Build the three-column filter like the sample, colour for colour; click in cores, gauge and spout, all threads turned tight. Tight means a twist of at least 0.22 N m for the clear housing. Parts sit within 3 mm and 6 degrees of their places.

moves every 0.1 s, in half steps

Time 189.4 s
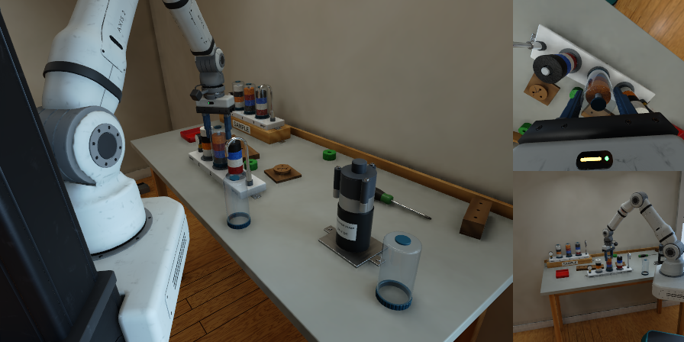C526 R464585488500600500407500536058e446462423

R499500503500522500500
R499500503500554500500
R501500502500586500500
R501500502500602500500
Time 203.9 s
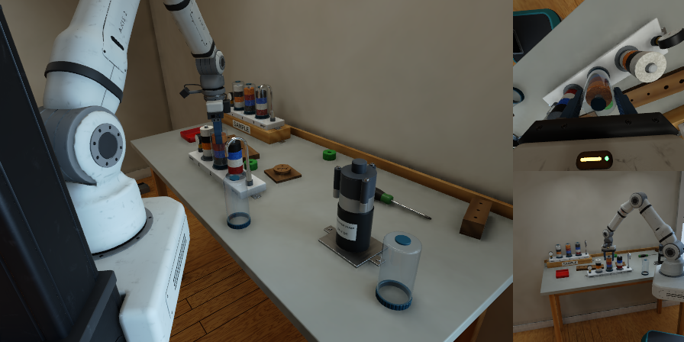C526 R464586488500600501501499600058e446463424

R497498499498608501500
R502498499500572500504
R501498497500534500500
hold
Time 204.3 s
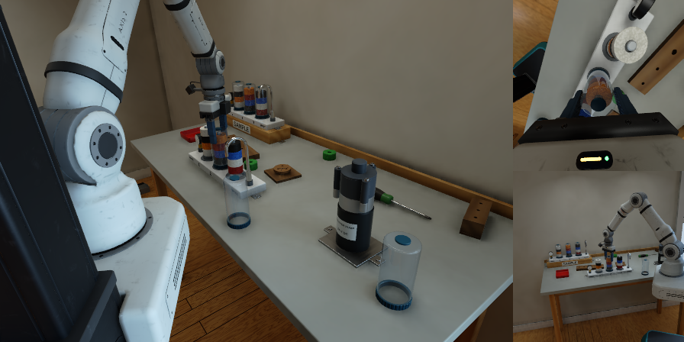C526 R464586488500600501540499592058e446462424

hold
hold
hold
R499500498498504501512
hold
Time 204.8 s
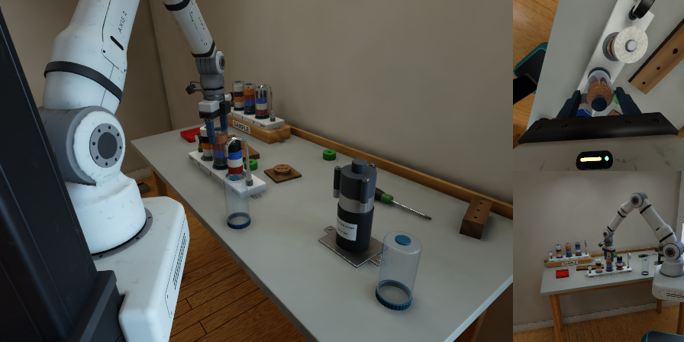C526 R464586488499600500541500591069e446463424

hold
hold
R500480500
R500444500
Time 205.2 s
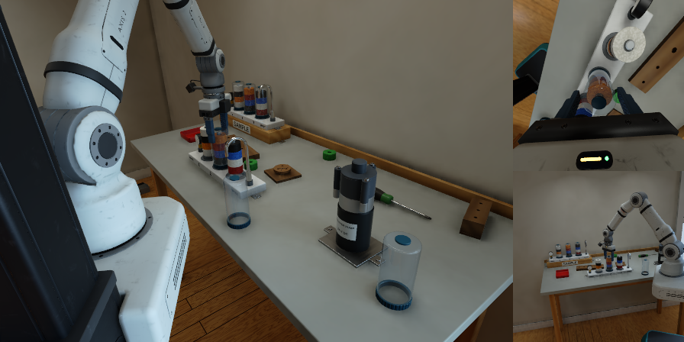C526 R464584488500600500542500591069e446462423

R507418490502498499512
R520412471500492500500
R535426447500484500500
R552448426500476500500
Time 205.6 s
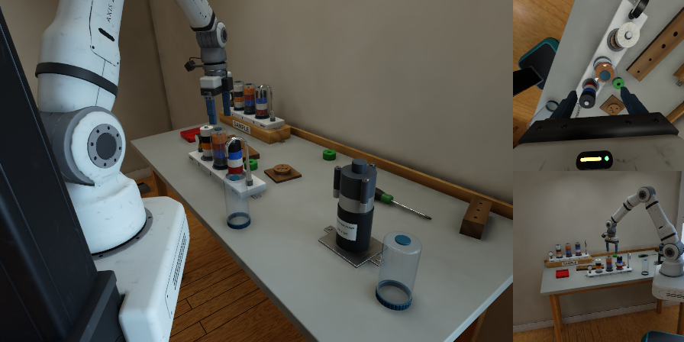C526 R469567480500600501534499594081e445454411

R560468411500472500500
R562478405500472500500
R562486405498470501500
R562492405497470499500
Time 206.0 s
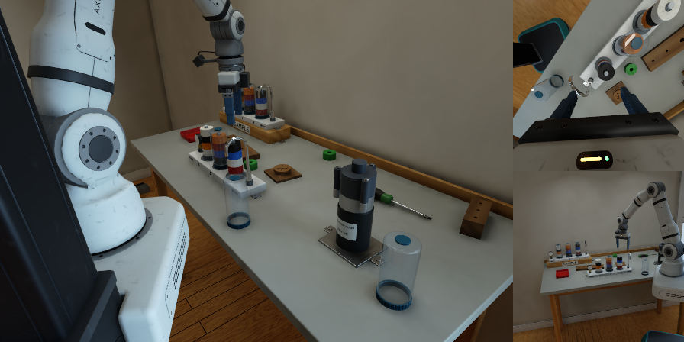C526 R483563460499600501513500599081e447447397

R564496405499470498500
R564498405500470500500
R564498405500470500500
R565498406499472498500
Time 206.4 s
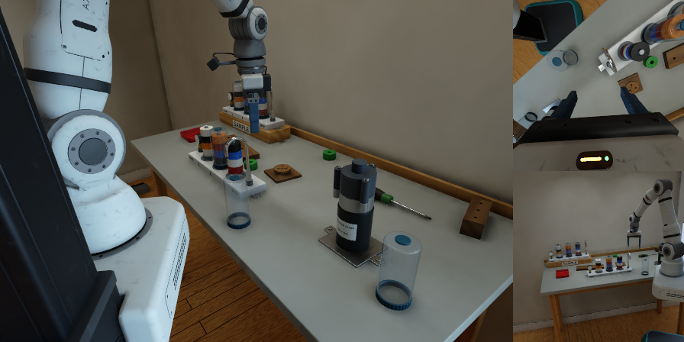C526 R496562440500600501491499600081e449444387

R565498406499472498500
R564498405498470501500
R566498404498470501500
R564498405499470498500
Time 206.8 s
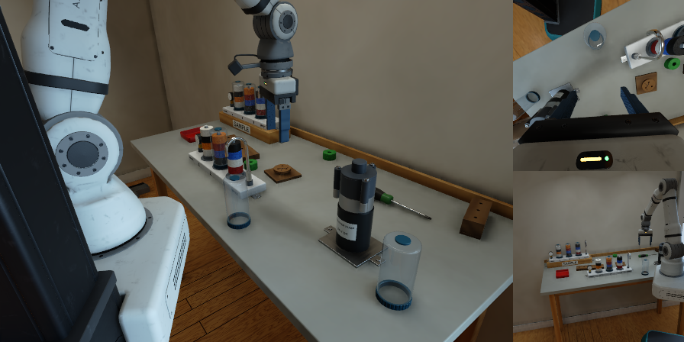C526 R510561420499600501470499595081e452443379

R564498405499470498500
R564498405499470498500
R567498406499470498500
R567500406497472499500
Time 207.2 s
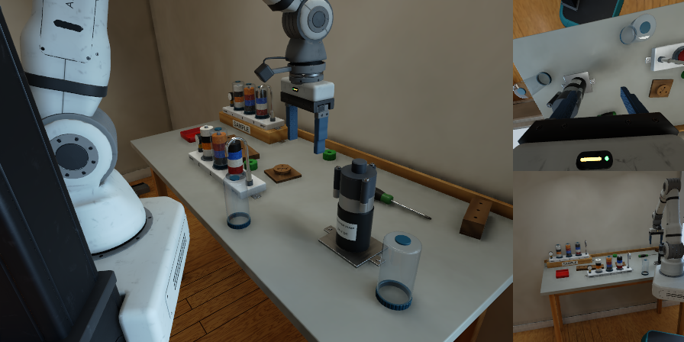C526 R523561399500600501450499587081e455443373

R567500406498472501500
R567502406500470500500
R567500406499470498500
R566500404499470498500
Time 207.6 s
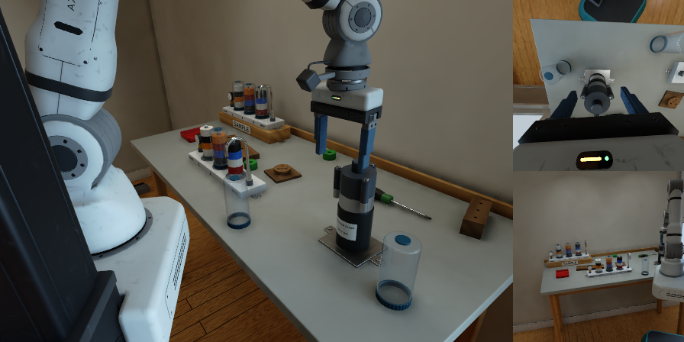C526 R537561379500600501433499574081e463445368

R565510406499472498500
R562528410499472498500
R557550419498474501500
R552572430498478501500
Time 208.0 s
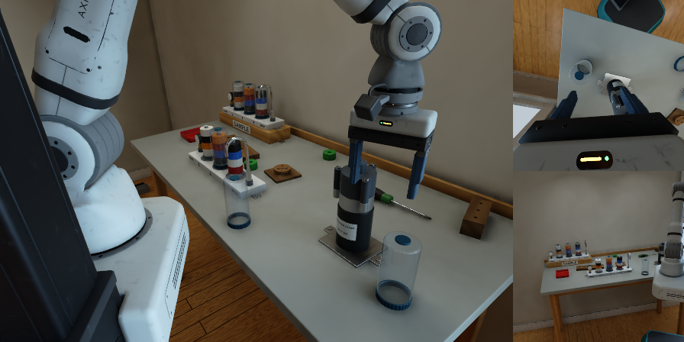C526 R549568361499600501419499559081e475450362

R540574444499482498500
R529560458499488498500
R518538472499492498500
R511522486
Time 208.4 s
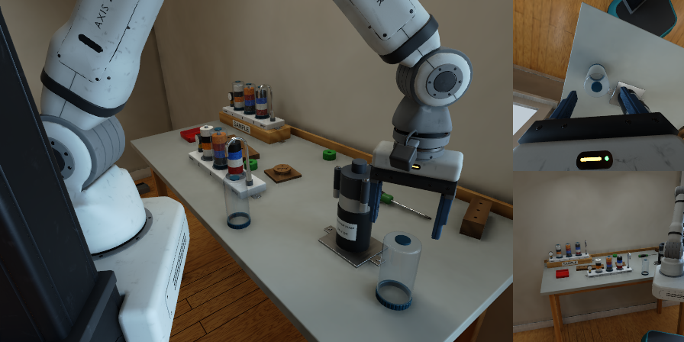C526 R555579353500600500415499552081e486457358

R505510496
hold
R500500500
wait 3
R500526500
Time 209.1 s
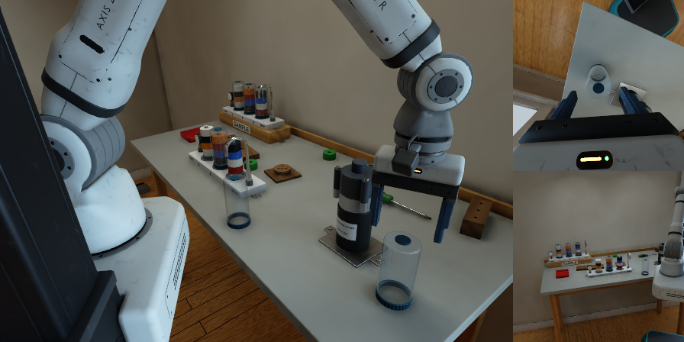C526 R555580352500600500415500552081e487458357

R499554498
R499566498
R499558498
R497536499
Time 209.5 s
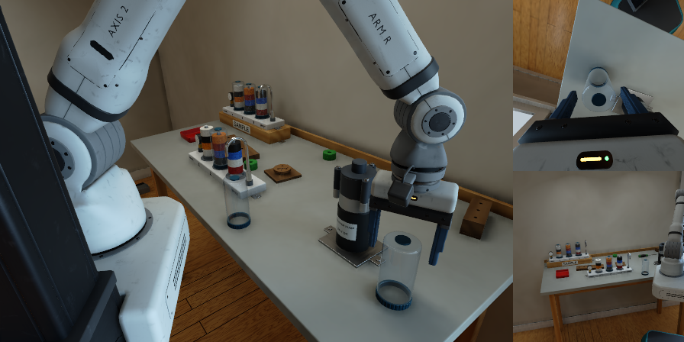C526 R555592352500600500415500552081e494463357

hold
hold
R500498500500498500471
hold
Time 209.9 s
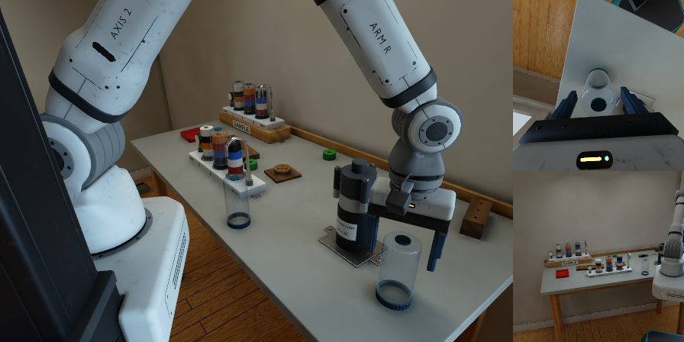C526 R555594352500600500414500552081e495464356

R502500499500500500500
R500500500
hold
hold
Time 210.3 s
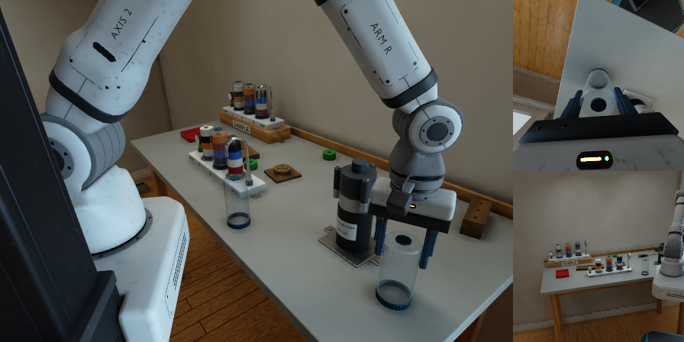C526 R555594352500600500414500552057e495464356

hold
hold
R495466509
R489428518
R483402525500498500500
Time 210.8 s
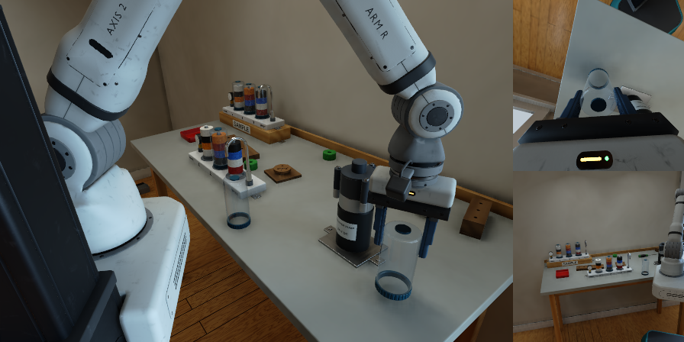C526 R554587354500600500414500552057e490460358

R480396529
R482392528
R482390528
R482390528500498500500
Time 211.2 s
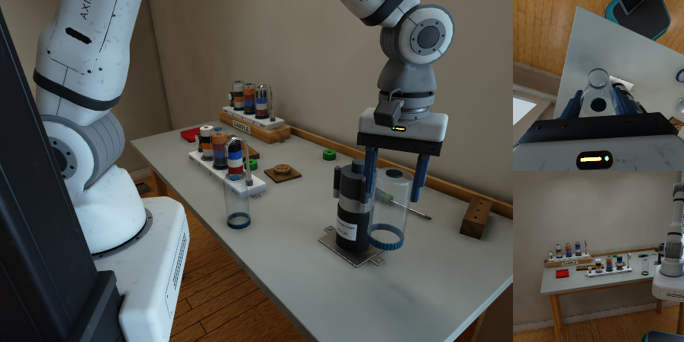C526 R550564360500600500414500551057e475450361

R480392529
R477398537
R469406547501498502500
R458432566501496502500
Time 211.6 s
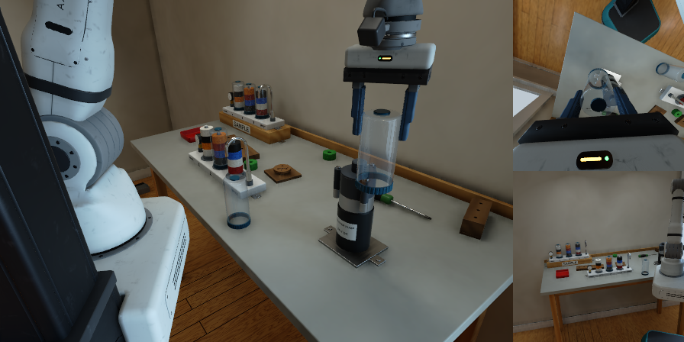C526 R545542368500600500413500550057e460444363

R445458582500496500500
R439482592500496500500
R438494595500496500500
R438502595501496502500
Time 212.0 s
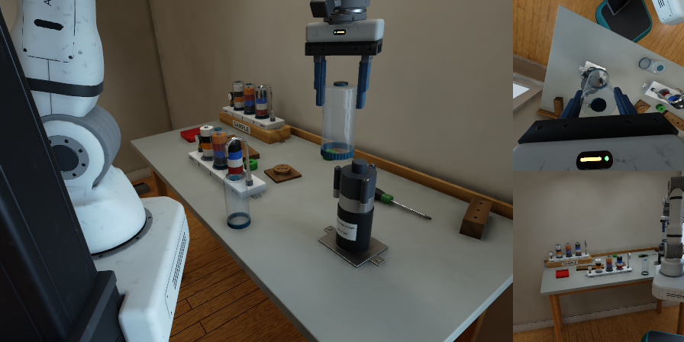C526 R532536386500600499412501547057e449441367

R436506595501496502500
R436508595501496502500
R436508595502496499500
R438510595502496499500
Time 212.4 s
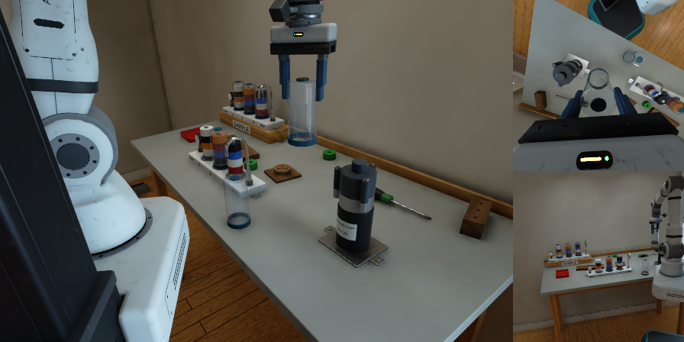C526 R519538406500600499410501544057e443440369

R438508595501496502500
R436508595501496502500
R436510595503496501500
R436510595503496501500
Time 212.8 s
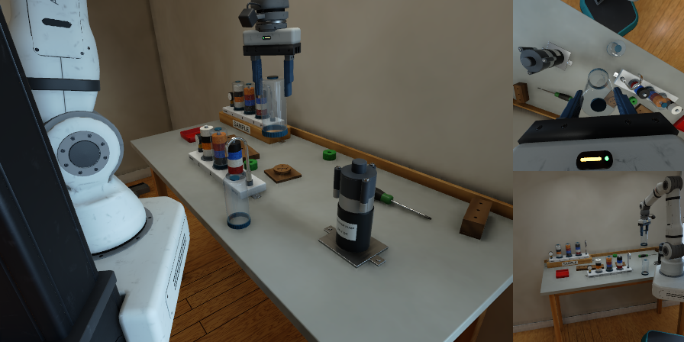C526 R505539426500600500409500542057e441440372

R439508596500496500500
R439510596500496500500
R437510597501496502500
R436510595501496502500
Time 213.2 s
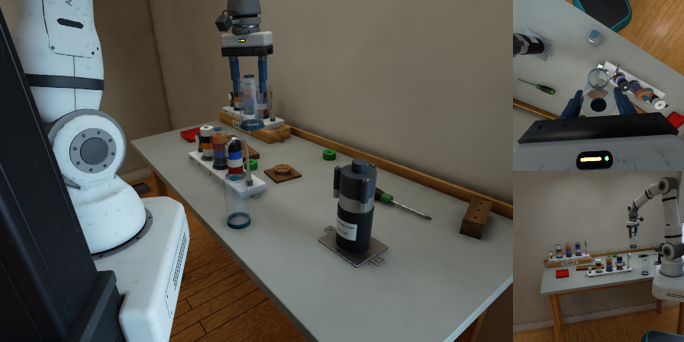C526 R492541446500600499408500539057e442442380

R439512596503496501500
R443530588502496499500
R451548575500496500500
R469558552
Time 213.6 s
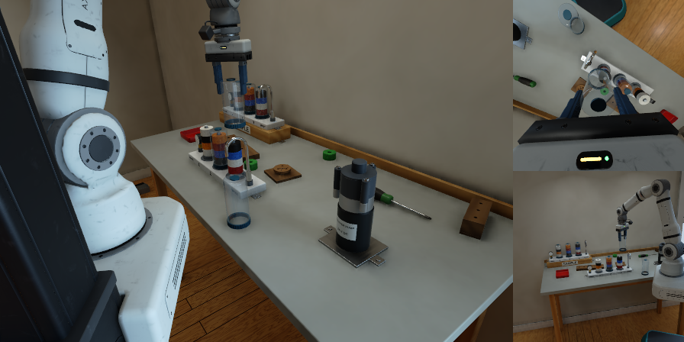C526 R479547465500600499407501536057e443445391

R484554527
R493536510503500501500
R497518503
hold
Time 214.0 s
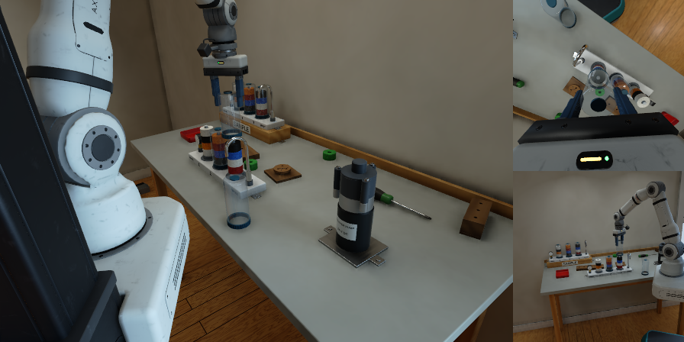C526 R477555468500600500407500536057e445447397

hold
hold
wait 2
R503506501
R503512501
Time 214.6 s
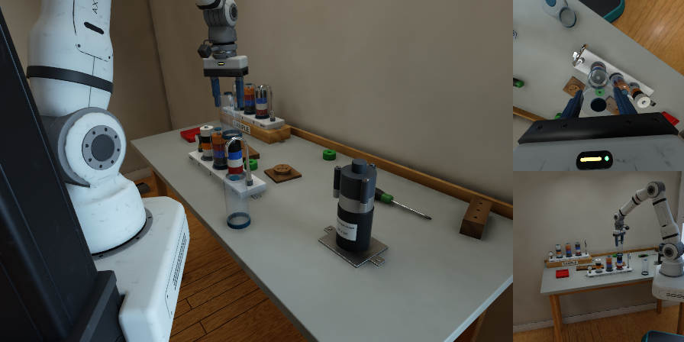C526 R477556469500600500407500536057e445447397

R501518502
R501520502
R500522500
R500520500
